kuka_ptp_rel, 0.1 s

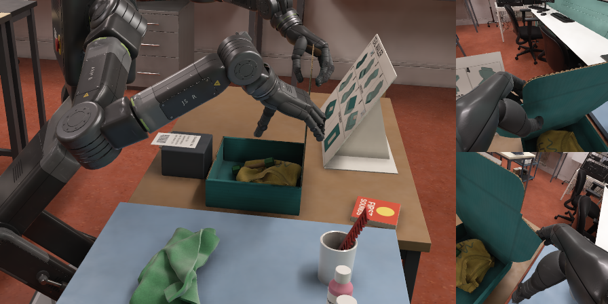R joints -41 55 71 114 88 -76 12, 301 -521 999, 13 32 -94, 97 -24 6, 96, tips 15 -12 123, 21 106 124, 4 106 126, -12 107 122, -28 105 102. L joints 95 -10 -91 67 83 -40 65, 460 -310 1028, -29 -53 -80, -87 49 0, 29, tips 15 -24 125, 21 -67 126, 4 -69 125, -13 -68 122, -28 -71 109. Torso joints 283. Base. Camera -210 -1507 1468, 33 84 -43, 94 -35 3

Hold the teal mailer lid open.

L: GRIP(20.0)
L: SET_thumb({thumb_x 0.0, thumb_y -2.2, thumb_z 0.0})
L: SET_index({index_x 0.0, index_y 2.4, index_z 0.0})
L: SET_middle({middle_x 0.0, middle_y 1.9, middle_z 0.0})
L: SET_ring({ring_x 0.0, ring_y 2.4, ring_z 0.0})
L: SET_little({little_x -0.1, little_y 1.7, little_z 0.0})
